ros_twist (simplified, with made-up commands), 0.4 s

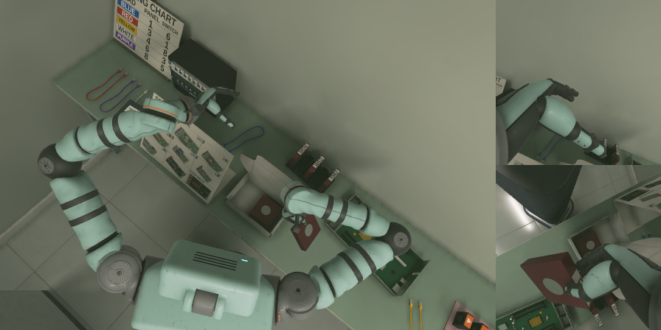R 271 -261 1169, -16 -73 -66, 23 62 -75, 16, tips 13 26 104, 18 55 105, 4 55 105. L 454 17 1490, 4 -86 -50, -100 -7 3, 81, tips 13 10 103, 18 -89 104, 3 -89 105. Base. Camera 18 -14 2149, 40 -4 -92, 14 -98 10

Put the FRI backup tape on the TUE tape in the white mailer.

right_twist: {linear: {x: 0.075, y: 0.154, z: -0.134}, angular: {x: -0.24, y: -0.03, z: 0.00}}
right_gripper: {position: 0.001}
right_thumb: {thumb_x: 0.000, thumb_y: 0.000, thumb_z: 0.000}
right_index: {index_x: 0.000, index_y: 0.000, index_z: 0.000}
right_middle: {middle_x: 0.000, middle_y: 0.000, middle_z: 0.000}
left_twist: {linear: {x: 0.001, y: 0.003, z: 0.000}, angular: {x: 0.00, y: 0.00, z: 0.00}}
left_gripper: {position: 0.081}
left_thumb: {thumb_x: 0.000, thumb_y: 0.000, thumb_z: 0.000}
left_index: {index_x: 0.000, index_y: 0.000, index_z: 0.000}
left_middle: {middle_x: 0.000, middle_y: 0.000, middle_z: 0.000}
cmd_vel: {linear: {x: 0.000, y: 0.000}, angular: {z: 0.000}}
